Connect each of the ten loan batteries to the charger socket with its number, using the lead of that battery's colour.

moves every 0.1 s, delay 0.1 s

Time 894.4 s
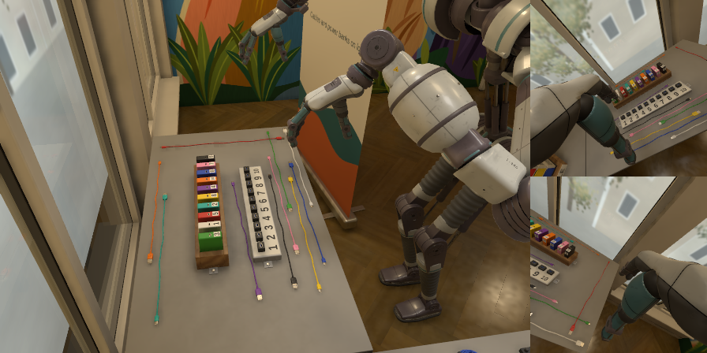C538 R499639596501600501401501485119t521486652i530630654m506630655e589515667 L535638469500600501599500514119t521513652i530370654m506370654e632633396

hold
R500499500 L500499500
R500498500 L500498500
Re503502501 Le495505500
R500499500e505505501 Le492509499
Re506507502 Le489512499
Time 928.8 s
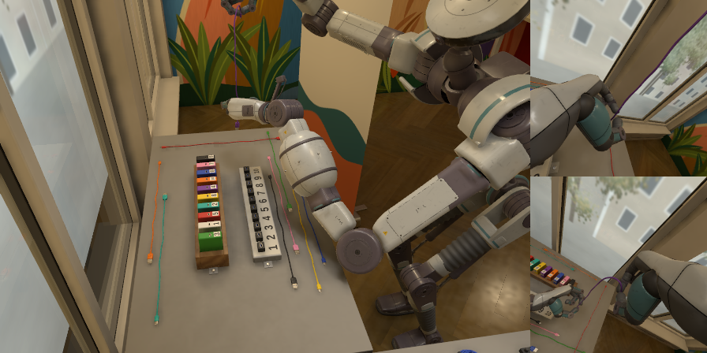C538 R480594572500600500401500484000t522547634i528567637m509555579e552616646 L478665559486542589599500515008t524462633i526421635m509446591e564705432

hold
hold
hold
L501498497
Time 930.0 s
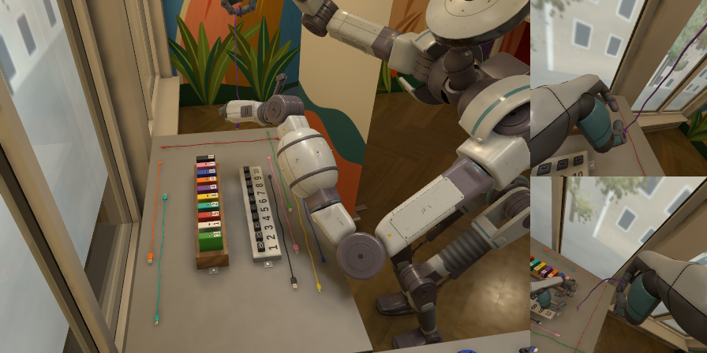C538 R480594572500600500401500484000t522547634i528567637m509555579e551617646 L479668544491565575600503509010t524463633i526420636m509446593e558690417

L495519498481504500500
L495520498480504500500
L495520499481504499500e484474505
L496518500483504499500
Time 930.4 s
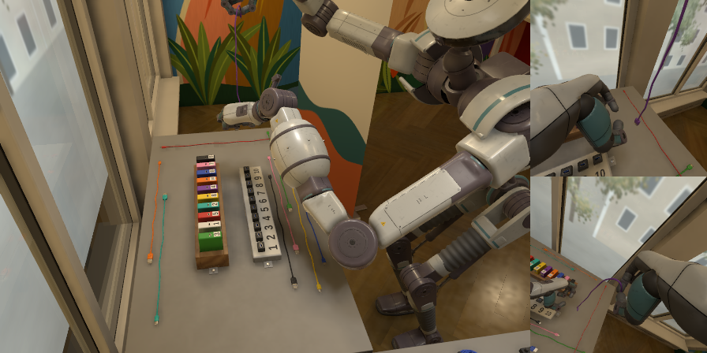C538 R480594572500600500401500484000t522547634i528567637m509555579e551616646 L477677543495583555600504502010t524463633i526420636m509446593e552681418

L497515499486503500500
L498511499489502500500
L499505499494501500500
L500501500
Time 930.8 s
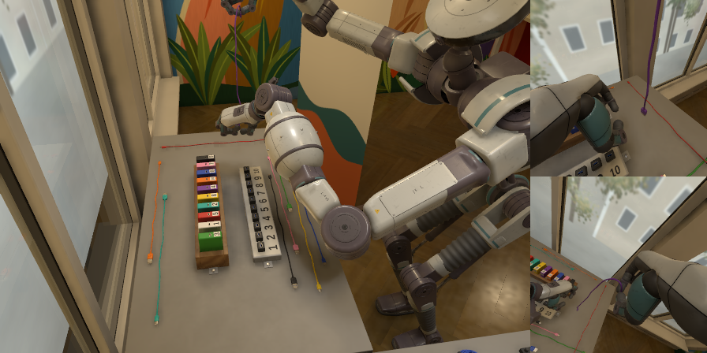C538 R480594572500600500401500484000t522547634i528567637m509555579e552616646 L476683542498592539600504497010t524463633i526420636m509446593e548676421

hold
hold
hold
hold
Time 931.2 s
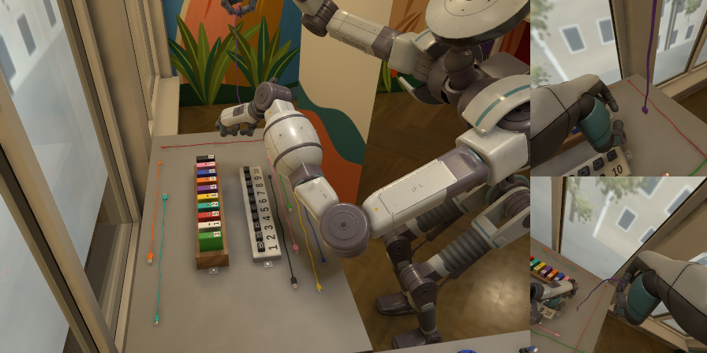C538 R480594572500600500401500484000t522547634i528567637m509555579e552616646 L476683542498592538600504497010t524463633i526420636m509446593e548676421

hold
L500500501
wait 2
R499500500 L499500500
R497500500500495500500e503497504 L498500501500504500500
R494500500500490500500e507494506 L496501502500508500500e500498499
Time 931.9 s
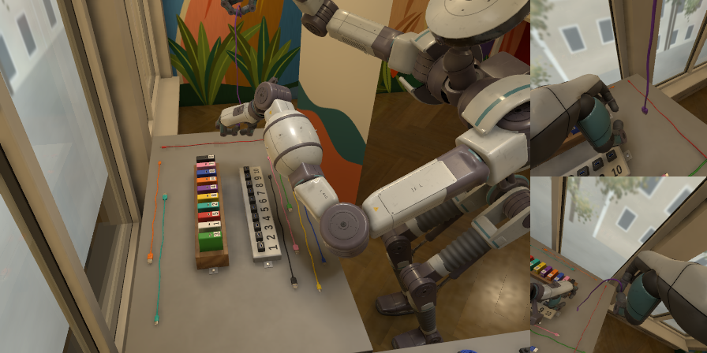C538 R480594572500600500401500484000t522547634i528567637m509555579e552616646 L475683542498592538600504497010t524463633i526420636m509446593e548675421

R492499500500486501500e505496504 L493501502500511500500e499496497
R491500499500484500500 L492502503500513500500e498496497
R490500498499483500500 L491501503500513500500e498494498
R490501497499483500500 L492502503500514500500
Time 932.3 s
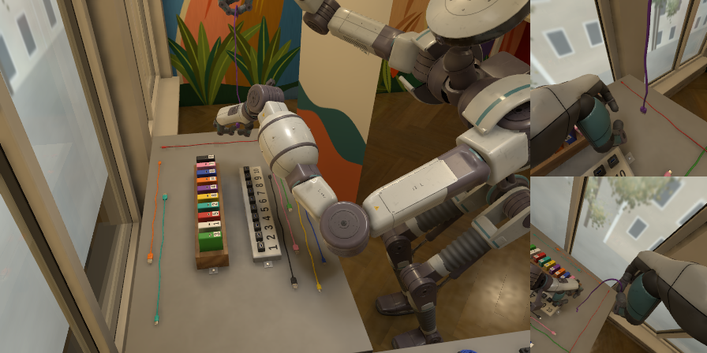C538 R476594572500600501407500463000t522547634i528567637m509555579e552616647 L473684543504593538598504480010t524463633i526420636m509446593e548673420

R491500497500484500500 L493501503501513500500
R492500497500485500500 L494501503501511500500
R494499497499487501500 L495501502500509500500
R495500497499491500500 L496500502500507500500
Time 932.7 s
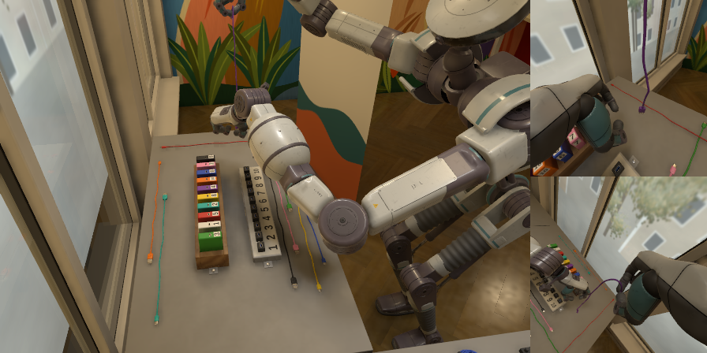C538 R473594570500600500418500443000t522547634i528567637m509555579e550617644 L470684544511592536593504463010t524463633i526420636m509446593e547672421

R498500499500495500500 L498500501501504500500
hold
hold
R500500500 L500500500
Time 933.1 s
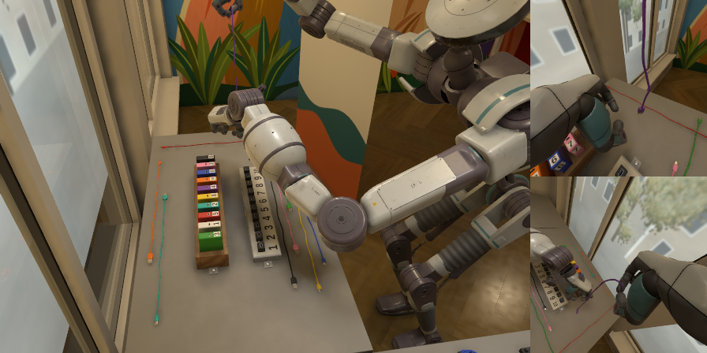C538 R472594570500600500422500437000t522547634i528567637m509555579e549617643 L470685545513592536591504458010t524463633i526420636m509446593e547672421

hold
hold
hold
R500501500 L500501500
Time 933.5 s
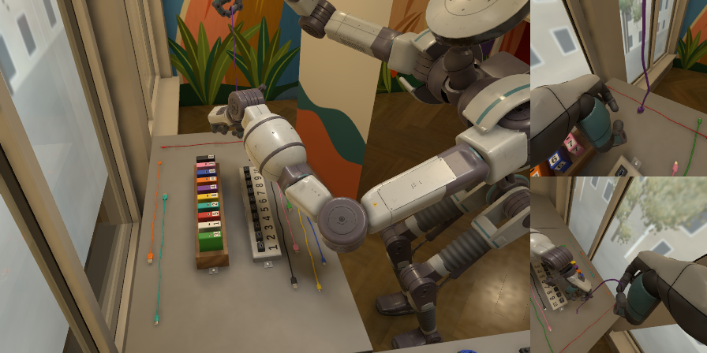C538 R472594570500600500422500437000t522547634i528567637m509555579e549617643 L469685545513592536591504458010t524463633i526420636m509446593e547672421

hold
hold
hold
hold
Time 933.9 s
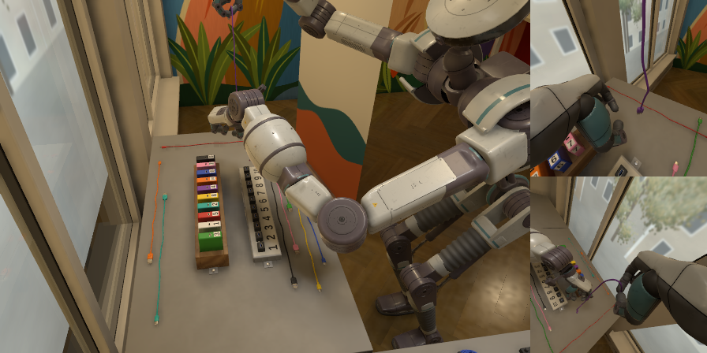C538 R472594570500600500422500437000t522547634i528567637m509555579e549617643 L470685545513592537591504458010t524463633i526420636m509446593e547672421

hold
hold
hold
hold
